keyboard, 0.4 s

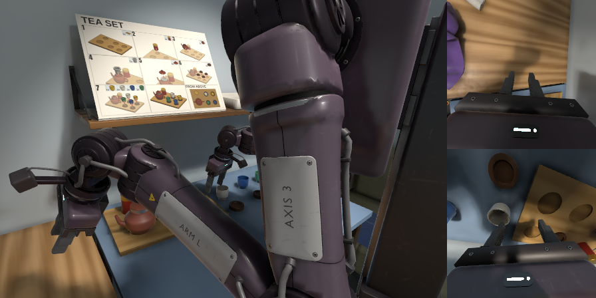R -15 423 850, -20 97 13, -53 0 -85, 71. L -290 312 382, -51 86 7, -50 -36 79, 30. Base. Camera 502, 1 31 95, 100 -5 0

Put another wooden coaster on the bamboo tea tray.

R> d80 r2 w34 e11
